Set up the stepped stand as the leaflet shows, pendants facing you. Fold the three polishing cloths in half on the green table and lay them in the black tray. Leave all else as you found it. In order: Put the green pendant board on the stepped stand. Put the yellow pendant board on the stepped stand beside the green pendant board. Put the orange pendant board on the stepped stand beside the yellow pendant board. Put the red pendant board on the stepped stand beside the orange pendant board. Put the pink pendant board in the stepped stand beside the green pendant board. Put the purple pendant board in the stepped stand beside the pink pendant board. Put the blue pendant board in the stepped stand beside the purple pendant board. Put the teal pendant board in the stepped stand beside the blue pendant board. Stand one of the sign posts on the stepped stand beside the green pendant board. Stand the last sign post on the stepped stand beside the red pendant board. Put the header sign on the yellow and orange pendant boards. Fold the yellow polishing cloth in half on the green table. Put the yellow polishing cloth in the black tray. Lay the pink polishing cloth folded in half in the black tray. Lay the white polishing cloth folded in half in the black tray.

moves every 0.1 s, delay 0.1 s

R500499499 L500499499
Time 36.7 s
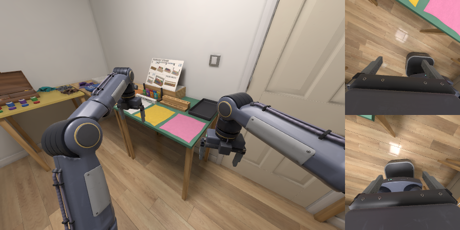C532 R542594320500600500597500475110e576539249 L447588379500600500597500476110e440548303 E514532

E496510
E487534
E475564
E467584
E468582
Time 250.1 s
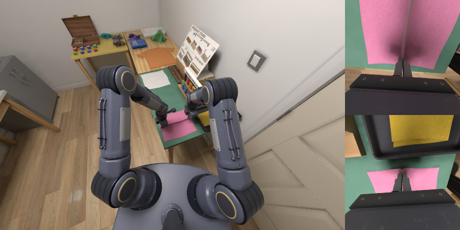C555 R532684372500600500536500407002e539567320 L483684354500600500536500407002e456558324 E505555

R496478510 L496478509
R495480512 L495480511
R494481514500501500500 L495481513
R494483515 L494483515
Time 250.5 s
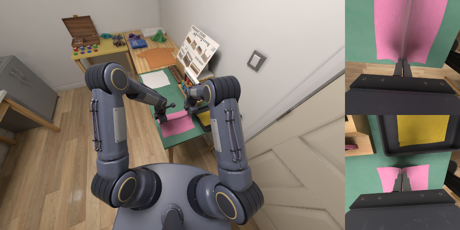C555 R531676376500600500536500407002e538564318 L482676358500600500536500407002e452555321 E505555

R494483517 L493484516
R494484517 L493484516
R494484516 L494484515
R493484516 L494484515
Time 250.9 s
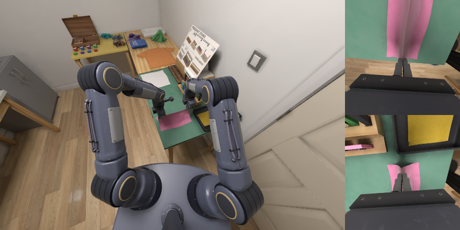C555 R528669383500600500535500406002e538565319 L479669364500600500536500407002e448554320 E505555

R494484516 L494485515
R494485515 L494486515
R495487514 L494486513
R496489512 L495488510
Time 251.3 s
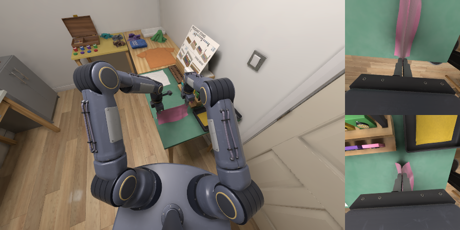C555 R526663390500600500535500406002e537568320 L476663371500600500536500407002e446553319 E505555

R497492508 L497491507500500500500
R498493505 L498494505
L499497502
hold
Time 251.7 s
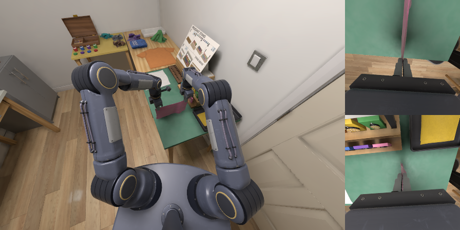C555 R524659394500600500535500406002e536571322 L475659375500600500536500407002e445554319 E505555

hold
hold
hold
hold
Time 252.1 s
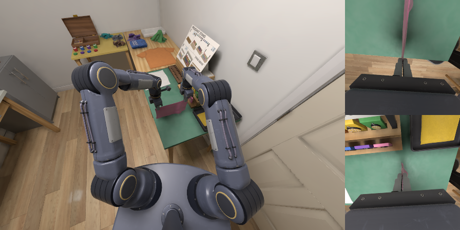C555 R524659394500600500535500406002e536571322 L475659375500600500536500407002e444554319 E505555

R501501496501500501500 L501501496
R503503493 L503503493501500501500
R504506489502499501500 L505506489502500501500
R505508486503499500500 L506508486503500501500
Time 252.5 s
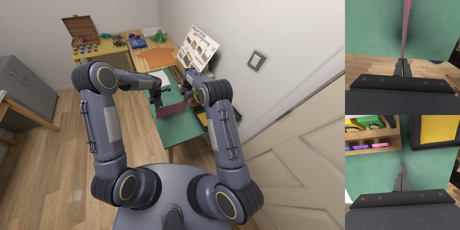C555 R524660393499600501535501406002e537570321 L475660374500600500536500407002e445553319 E505555

R505510485503499501500 L506510485503500501500
R506513484502500501500 L506512484503500501500
R506514485502500501500 L506513485502500501500
R506514486 L506514486502501501500
